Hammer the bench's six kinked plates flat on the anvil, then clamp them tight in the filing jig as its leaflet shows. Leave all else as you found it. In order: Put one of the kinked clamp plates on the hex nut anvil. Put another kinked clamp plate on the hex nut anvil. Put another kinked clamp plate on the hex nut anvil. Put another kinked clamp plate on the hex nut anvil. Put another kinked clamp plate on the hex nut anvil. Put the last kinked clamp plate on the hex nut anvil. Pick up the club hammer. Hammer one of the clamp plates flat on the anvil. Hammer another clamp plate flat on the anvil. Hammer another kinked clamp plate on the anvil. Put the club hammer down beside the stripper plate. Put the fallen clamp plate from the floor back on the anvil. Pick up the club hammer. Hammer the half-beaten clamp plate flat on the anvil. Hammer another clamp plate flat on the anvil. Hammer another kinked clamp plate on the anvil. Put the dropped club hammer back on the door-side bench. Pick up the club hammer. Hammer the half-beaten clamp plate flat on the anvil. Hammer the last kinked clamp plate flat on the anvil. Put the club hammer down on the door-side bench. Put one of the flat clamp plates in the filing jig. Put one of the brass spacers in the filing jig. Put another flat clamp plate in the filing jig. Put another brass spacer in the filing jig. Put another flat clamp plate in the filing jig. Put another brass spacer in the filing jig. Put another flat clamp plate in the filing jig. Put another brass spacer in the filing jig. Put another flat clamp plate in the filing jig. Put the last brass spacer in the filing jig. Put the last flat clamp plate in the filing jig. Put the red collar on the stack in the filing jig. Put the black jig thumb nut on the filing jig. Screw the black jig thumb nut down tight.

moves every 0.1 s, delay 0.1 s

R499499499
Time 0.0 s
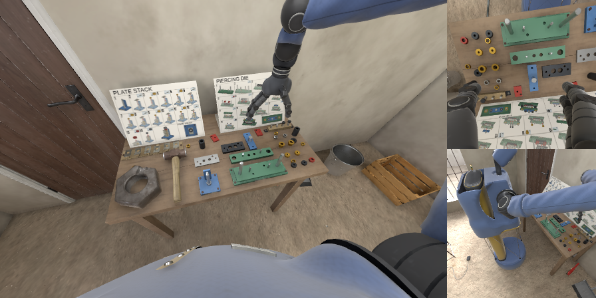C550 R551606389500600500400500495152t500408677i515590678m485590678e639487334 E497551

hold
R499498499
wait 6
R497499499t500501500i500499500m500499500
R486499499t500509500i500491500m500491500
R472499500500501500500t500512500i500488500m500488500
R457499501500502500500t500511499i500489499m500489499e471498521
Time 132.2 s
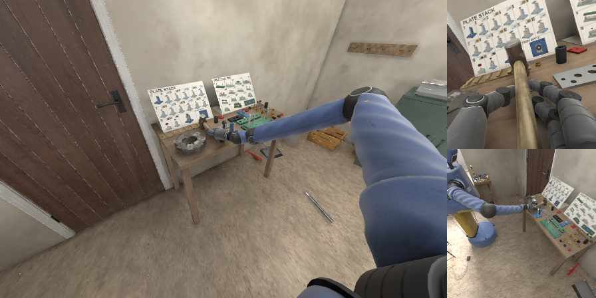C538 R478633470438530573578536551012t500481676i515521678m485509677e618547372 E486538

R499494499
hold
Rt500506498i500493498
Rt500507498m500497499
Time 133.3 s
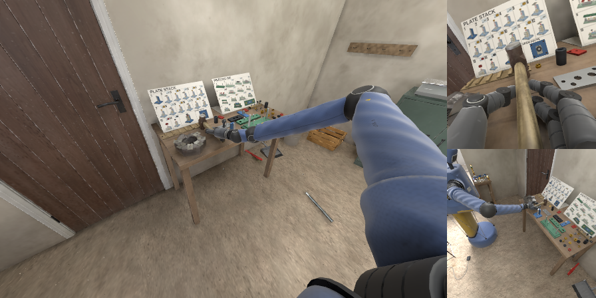C538 R478632470438531572578536551011t500482676i515522678m485509678e618546371 E486538

Ri500491497m500496498
Rt500506498
Rt500506498i500490497m500495498
hold
Rt500509497i500488496m500494498
Rt500517492i500482493m500487494
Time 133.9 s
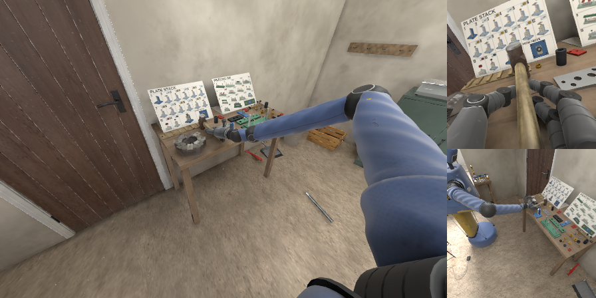C538 R478632470438531572578535551010t500483676i515522678m485509678e618546371 E486538

Rt500524488i500475490m500481491
Rt500524488
Rm500484492
Ri500474490m500485493
hold
R500495499i500474489
R500482498501499501500
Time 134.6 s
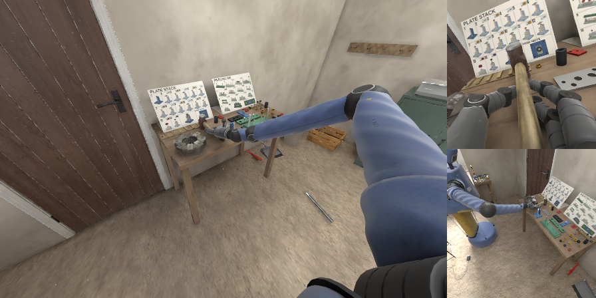C538 R478632470439531572578535551007t500484675i515522678m485506677e618545371 E486538

R500466498501497501500
R500447499502495502500t500523488i500477491m500483491e514480491
R499434496503494503500e515475489
R498434490503492504500e518479487
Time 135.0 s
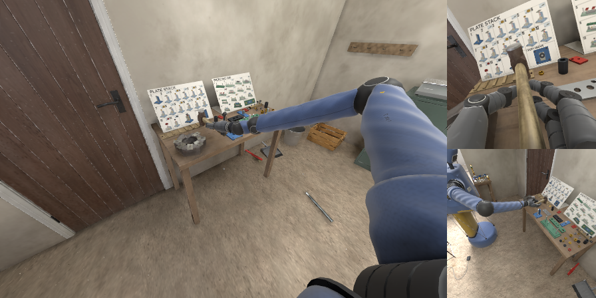C538 R478616469435533568575536555007t500485675i515522678m485506677e623536367 E486538

R496439481502490505500e518482486
R494451469502490505500
R492461460503491505500
R490472455503492504500
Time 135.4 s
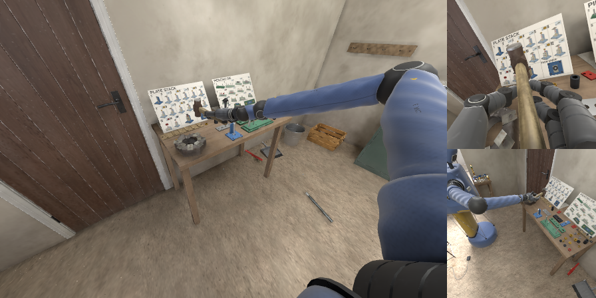C538 R476596455425531558566539564007t500485675i515523678m485506677e631527361 E486538

R490478458503494504500
R491483465503496504500e509504494
R494487473503497504500e508505495
R496490484e504507498
